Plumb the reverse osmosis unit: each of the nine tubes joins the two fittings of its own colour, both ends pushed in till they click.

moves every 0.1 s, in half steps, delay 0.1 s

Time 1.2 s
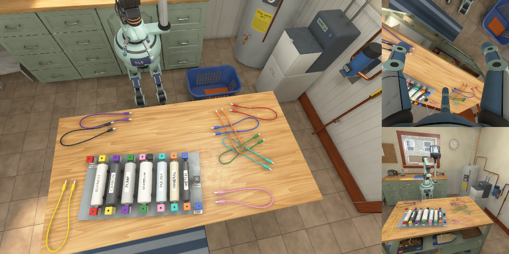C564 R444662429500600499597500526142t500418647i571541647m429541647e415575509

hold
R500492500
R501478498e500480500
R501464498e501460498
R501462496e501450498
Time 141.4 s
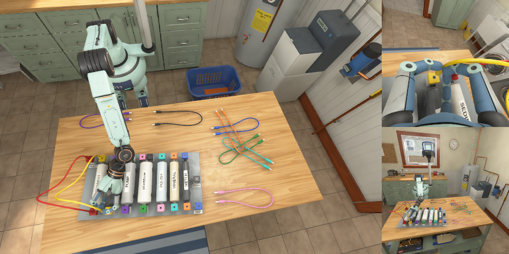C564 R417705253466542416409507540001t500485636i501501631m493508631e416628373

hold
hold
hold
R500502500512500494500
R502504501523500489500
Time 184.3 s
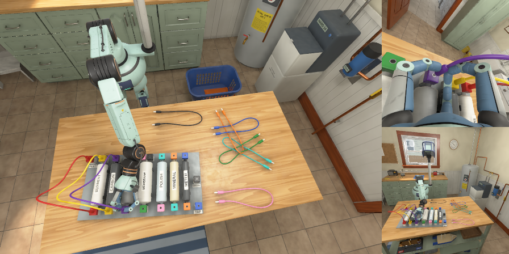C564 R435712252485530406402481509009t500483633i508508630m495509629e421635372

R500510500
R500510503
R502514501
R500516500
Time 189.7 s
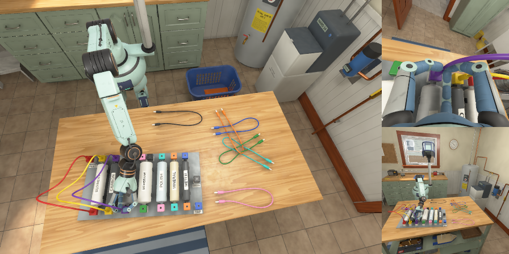C564 R435711253486547413401500516005t500486635i509505634m495506633e420630374

Ri494497498m504494499
Ri493497498
Ri492497498
Ri495499497m502496498
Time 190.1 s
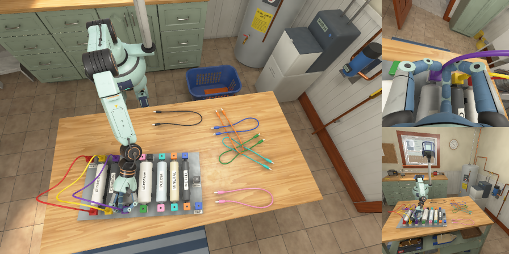C564 R435711253486547413401500516004t500484635i508503635m497505634e419629374

Rt500513492i485493487m512490488
Rt500521484i475488474m522485475
Rt500525479i470485464m527482465
Rt500522481i471486467m526483467
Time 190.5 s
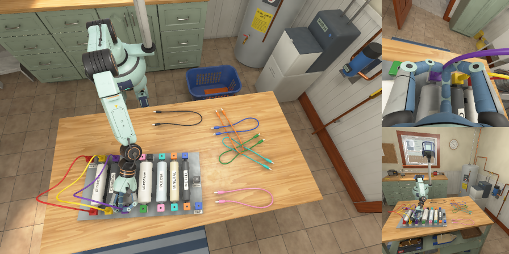C564 R435711253486547413401500516000t500489633i507501633m497503633e419630374

hold
hold
hold
hold
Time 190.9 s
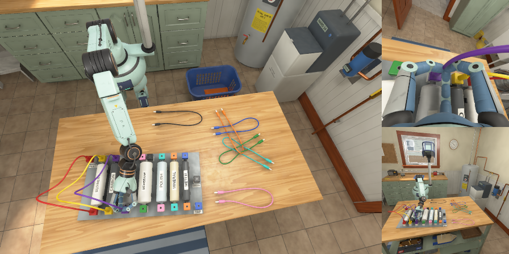C564 R435711253486547413401500516000t500489632i506501633m497503632e419629374

hold
hold
hold
R503510500
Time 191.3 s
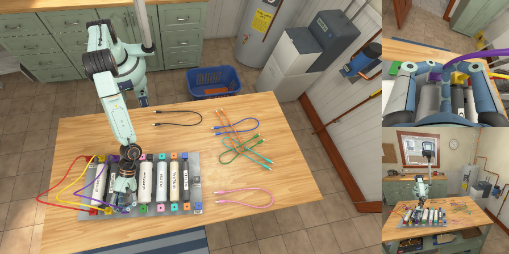C564 R435711253486547413401500516000t500489632i506501633m497503632e419629374

R503518500
R504524498
R502530497
R502536497m526483468
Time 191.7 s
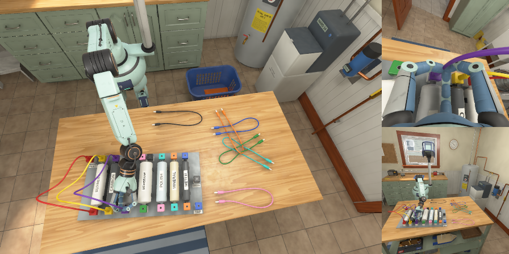C564 R435711253486546412401500516000t500489632i507501633m498503632e420630373

R504542498
R504548498
R505552496
R505552496
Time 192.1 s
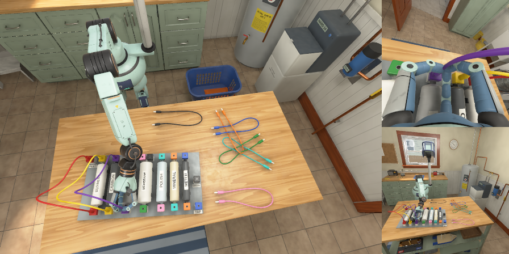C564 R435712253486545412401501516000t500490632i507501632m498504632e420632373

hold
R507534498
R507526498t500520483
R507516498
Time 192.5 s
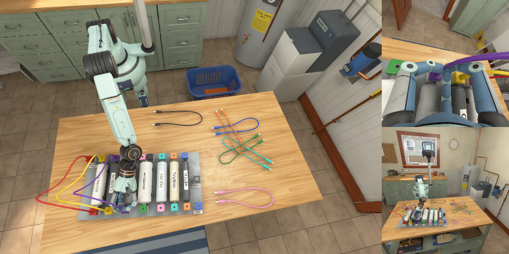C564 R434713253486546412401501516000t500490631i507501632m498504632e419632373

R507508498
R507506498
hold
hold
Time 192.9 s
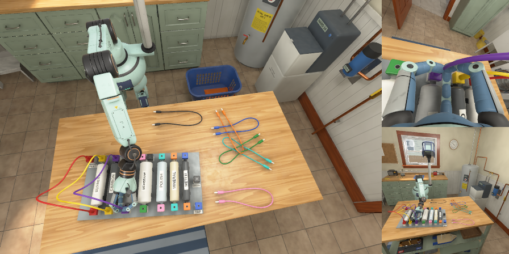C564 R434712253486547413401501516000t500490632i506501632m498504632e419631373

hold
R507504500t500518485i474488472m523483472
R507502500t500508493i486495487m510491487
R507496500t500497500i503504498m493501498
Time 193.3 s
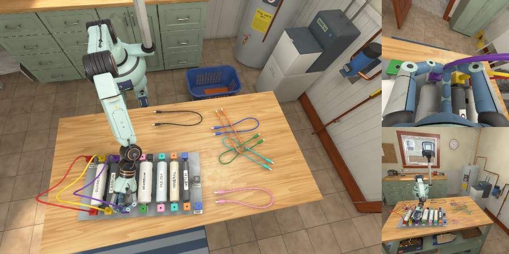C564 R435712253486547413401500516000t500490632i506501633m498504632e419631373

R506492502t500492501i509508500m487505500
R506494509t500492501i510508500m486504501
R506494522t500494500i509505500m488503502
R511494543t500499500i507503500m492502502
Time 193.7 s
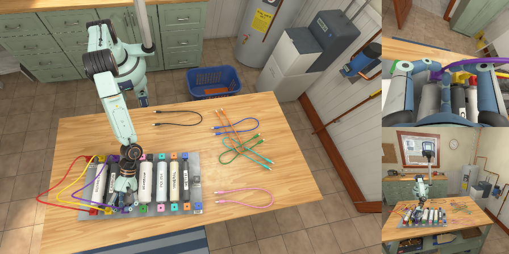C564 R436711254486547413401500516018t500482633i514509632m486509632e420629374

R519486561i501500500m499500501
R537476575i499498500
R553470579i497498500m502499500
R559468581
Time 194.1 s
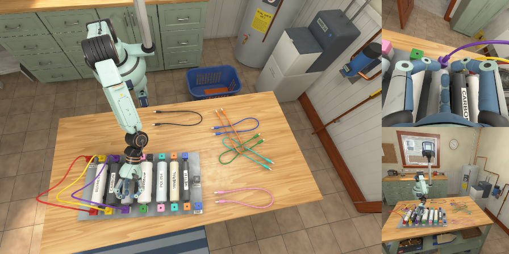C564 R441707268487547413401500515022t500482633i517510632m483509633e422619379

R559470586
R549472591
R543474597
R538474600
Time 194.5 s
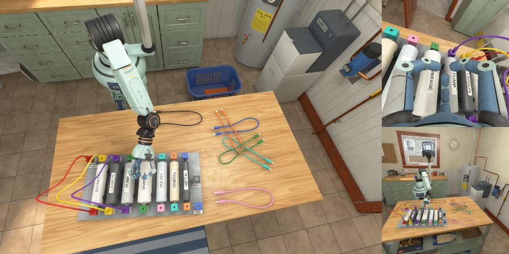C564 R453700287487547413401501516020t500482633i515509632m484509633e428608389

R533476599
R531474603
R526470599
R509450589509508494500
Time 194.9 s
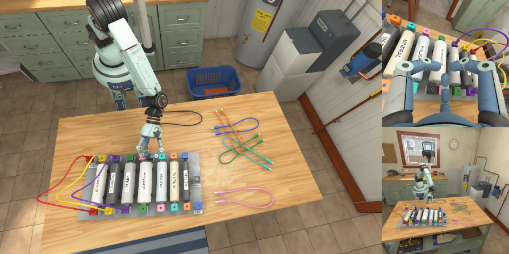C564 R460695309487547413401501515020t500482633i515509632m484509633e432597401

R488430570517518487500
R463416540524524481500
R446416515532528477500
R436444500533530475500
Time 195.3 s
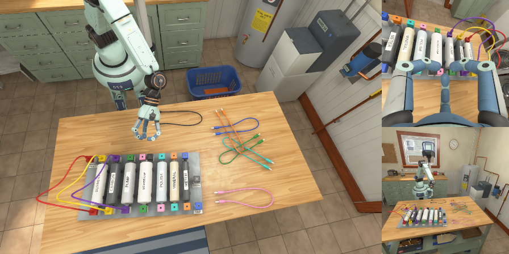C564 R455679322481559422404508529020t500482633i515509632m484509633e424584414

R435484497531530475500
R449538495531530475500
R472580494531528475500
R484582495525524479500
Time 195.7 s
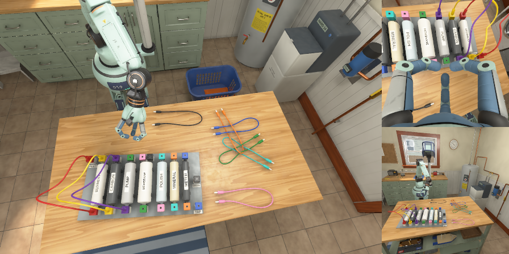C564 R443681321479579442415515551020t500482633i515509632m484509633e415579416

R490560497518518486500
R494530501510508493500
R499510502
hold
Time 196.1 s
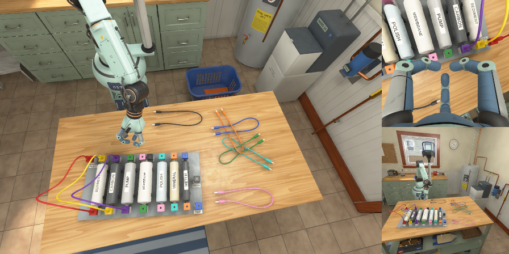C564 R441692321481587454423516561020t500482633i515509632m484509633e416584408

hold
hold
B500503500
B500506500
B500509500
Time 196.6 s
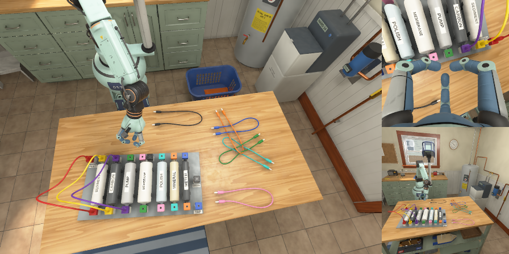C564 R442692321481587454422516561020t500482633i515509632m484509633e417584409

B500512500
B500515500
B500518500
B500520500
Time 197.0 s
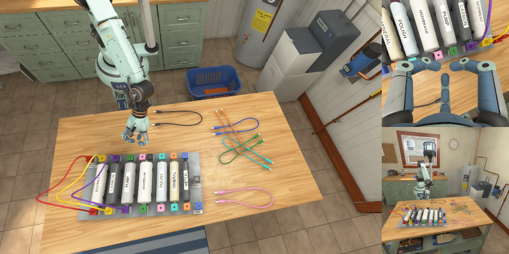C564 R447692322481587454422516561020t500482633i515509632m484509633e422584409

B500523500
B500525500
B500528500
B500529500
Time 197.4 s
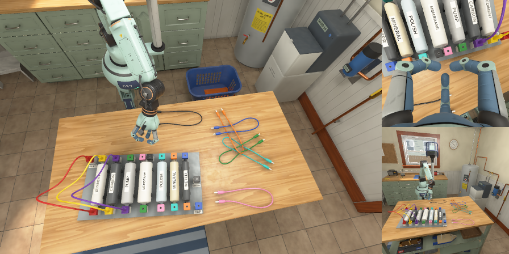C564 R459692325481587454422516561020t500482633i515509632m484509633e434584412

B500532500
B500533500
B500535500
B500537500
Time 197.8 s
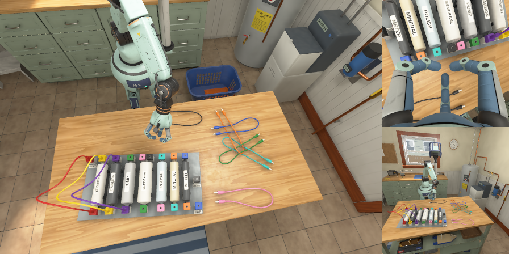C564 R471692327481587454422516561020t500482633i515509632m484509633e444584414

B500538500
B501538500
B501540500
B500540500
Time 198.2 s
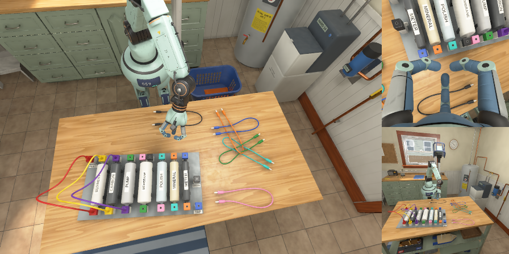C564 R489692330481587454422516561020t500482633i515509632m484509633e465584417

B500540500
B500540500
B500539500
B500539500
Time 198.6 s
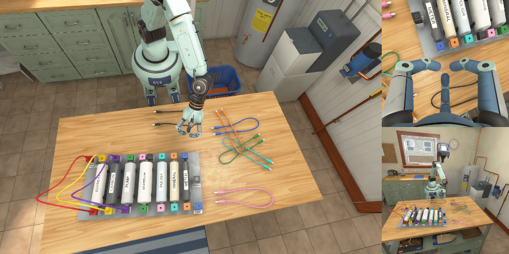C564 R504692333481587454422516561020t500482633i515509632m484509633e477584420

B500538500
B500537500
B500536500
B500535500
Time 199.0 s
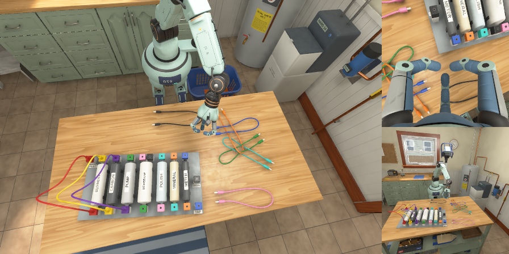C564 R521692336481587454422516561020t500482633i515509632m484509633e494584423

B500533500
B500531500
B500529500
B500527500
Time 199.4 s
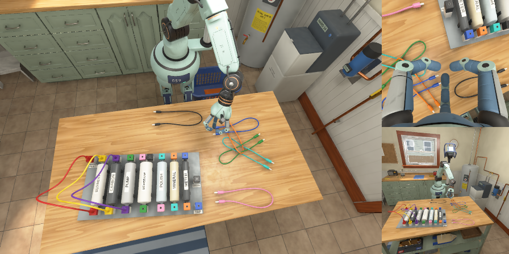C564 R535692339481587454422516561020t500482633i515509632m484509633e508584426

B500525500
B500523500
B500520500
B500517500
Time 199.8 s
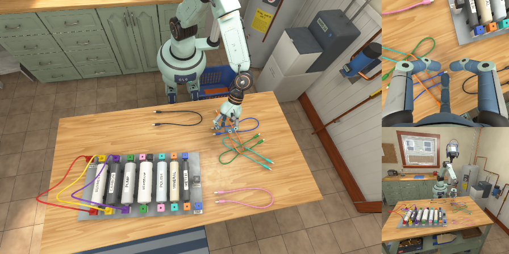C564 R546692341481587454422516561020t500482633i515509632m484509633e521584428

B500514500
B500511500
B500508500
B500505500
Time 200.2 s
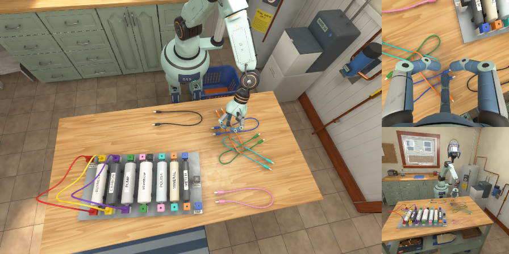C564 R551692342481587454422516561020t500482633i515509632m484509633e525584429

hold
hold
hold
R522512507505504496500t500497500i503502500m498502500
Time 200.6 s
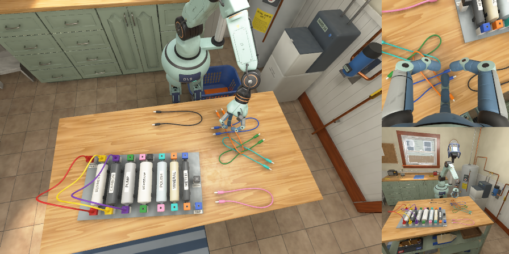C564 R551692342481587454422516561020t500482633i515509632m484509633e526584429

R552526514512510491500
R575538520515516486500
R587544524519520484500
R594548527520520483500
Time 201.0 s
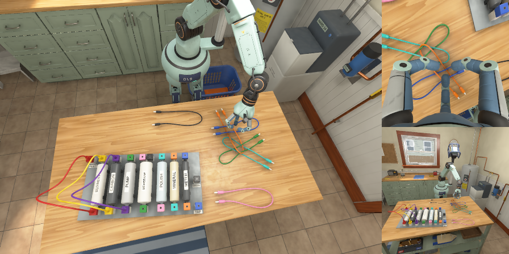C564 R563698346484592464429515569026t500479633i518511632m482511633e531588426

R594548525520518483500
R594548525520520483500
R595548526521520481500
R594548527521520481500
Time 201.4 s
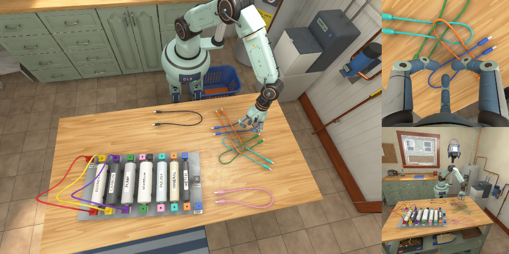C564 R584709352491598480442511581026t500479633i518511632m482511633e541598421

R593548526520520483500
R591548525520518483500
R588546523519518481500
R571538518516516485500
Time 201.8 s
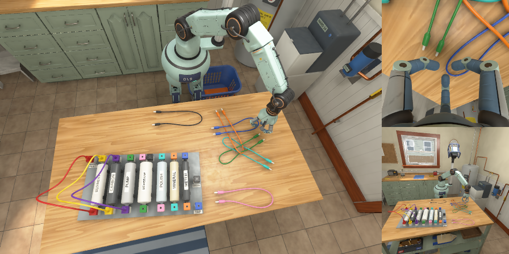C564 R604719359502600496456504589026t500479633i518511632m482511633e551610416

R549526514510510490500
R527514507505506494500
R510506503
hold
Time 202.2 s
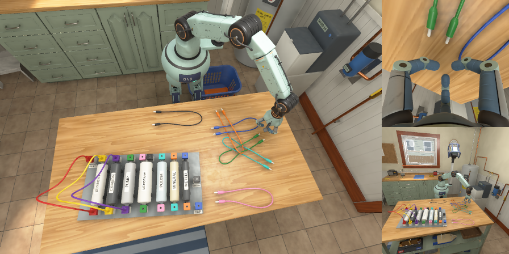C564 R614724362508600503462500593026t500479633i518511632m482511633e556619414

R500500500501500498500
hold
hold
R491502481
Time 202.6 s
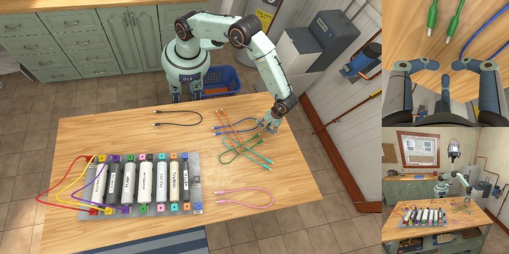C564 R614724362508600503462500593026t500479633i518511632m482511633e556619414

R483504460500498500500
R474508441
R472510434500498500500
R470516433
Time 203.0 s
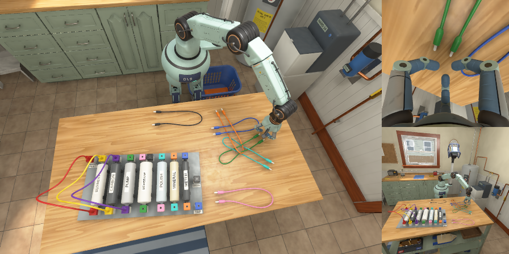C564 R610725352508600504462500592026t500479633i518511632m482511633e554623410

R474520444499498502500
R485524466
R495522486
R501516498
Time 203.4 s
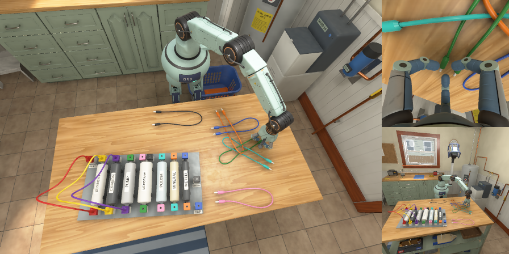C564 R605730342508600504460500592026t500479633i518511632m482511633e552633404

R500508500
R500504500
hold
hold
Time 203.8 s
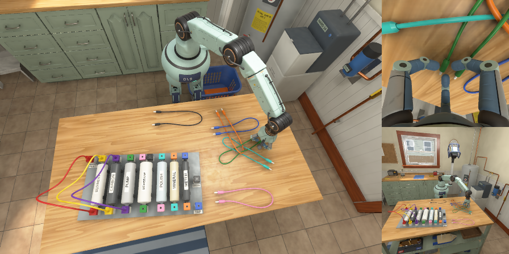C564 R605732342508600503460500592026t500479633i518511632m482511633e552635404

hold
R499502502501502498500
R496506502501508498500
R496508502500508500500
R499510502
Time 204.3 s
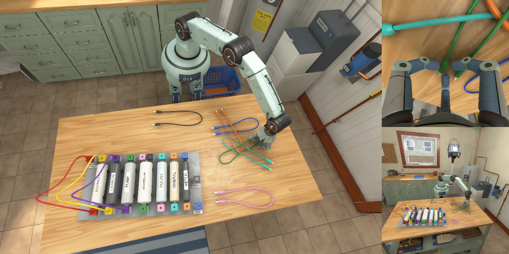C564 R605732342508600503464500593026t500479633i518511632m482511633e552635404

R500510500
R500510500
R500510500m499500500
R500510500
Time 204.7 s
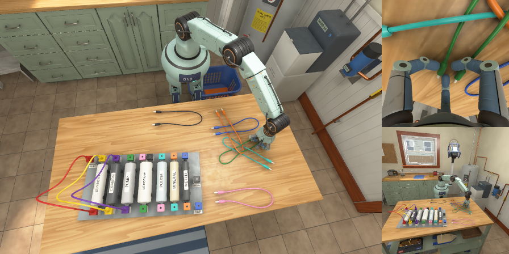C564 R605734342508600503464500593026t500479633i518511632m482511633e552636404

R500508500
R500506500
R500506500
R500500500i500500501
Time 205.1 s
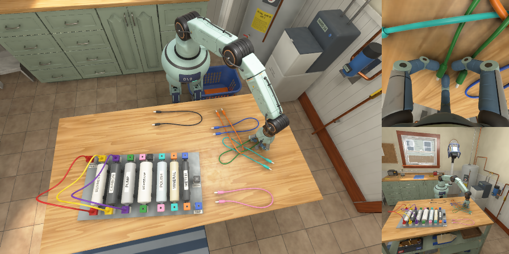C564 R605736343508600503464500593027t500479633i518511632m481511633e552636404

hold
hold
hold
hold
hold
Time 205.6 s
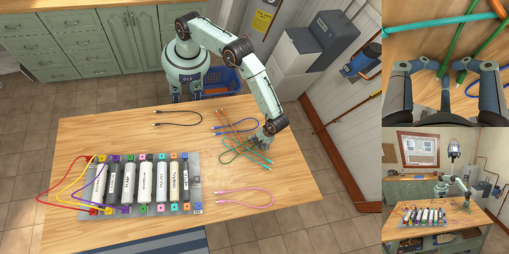C564 R605736343508600503464500593027t500479633i519511633m481511633e552636404

Rt500505500i496497500m504497500
hold
Rt500500499i496497500m505497500
R503502500t500498499i495498500m505497499
Ri495498500m505496499
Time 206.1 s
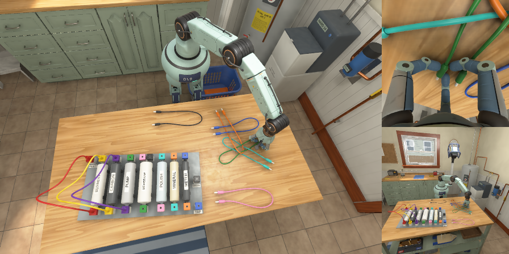C564 R605736343508600503464500593020t500481633i515508633m484510634e552636404

Ri496498500m505496499
Ri496497500m505497499
Ri496497500m505497499
Rt500501500i496497500m505497499
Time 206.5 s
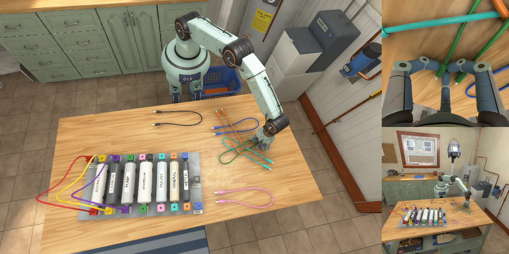C564 R605736343508600503464500593014t500479632i510506633m489507633e553637404

Ri501500500m505496499
hold
Rt500502499i499499499m501498499
Rt500507497i492495495m506495494
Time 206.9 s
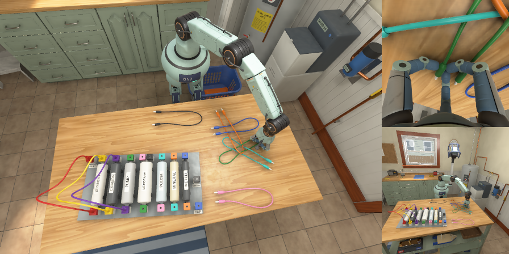C564 R605736343508600503464500593011t500478633i509505633m493506634e553637404

Rt500512494i486492490m512492489
Rt500515491i483490485m516489484
Ri485491487m515490486
Rt500515491i485490487m515489486
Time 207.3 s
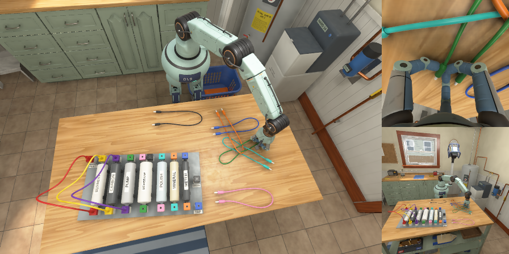C564 R605736343508600503464500593007t500480632i506504631m494505632e553637404

R500502500
hold
hold
R500502500
hold
R500504500
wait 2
R500498500
R499490502
